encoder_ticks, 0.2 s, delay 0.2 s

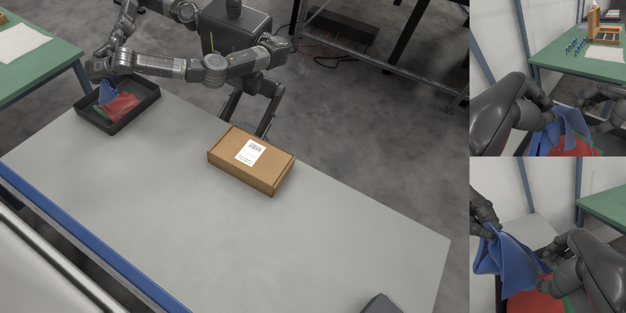R joints 61 93 -51 131 48 -50 112, 480 -348 1011, 52 48 -70, 74 -67 9, 37, tips 15 21 124, 21 72 126, 4 74 125, -13 73 122, -28 76 109. L joints 105 -13 -81 41 117 -49 11, 540 -286 1088, -30 -51 -81, -69 70 -18, 0, tips 16 -36 126, 21 -52 126, 4 -51 125, -13 -47 121, -27 -49 109. Torso joints 231. Base. Camera 1081 671 1883, -51 -31 -80, -55 83 3
2738,3103,1471,3539,2591,1475,3319,37,15,21,124,21,72,126,4,74,125,-13,73,122,-28,76,109,3242,1894,1125,2510,3381,1492,2170,0,16,-36,126,21,-52,126,4,-51,125,-13,-47,121,-27,-49,109,231,0,0,2048

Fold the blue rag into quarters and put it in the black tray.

2724,3036,1461,3525,2525,1441,3347,36,15,21,124,21,72,125,4,72,125,-13,73,122,-28,75,109,3242,1895,1125,2512,3381,1493,2171,0,20,-73,107,19,-30,117,5,-42,120,-13,-47,121,-27,-49,109,231,0,0,2048
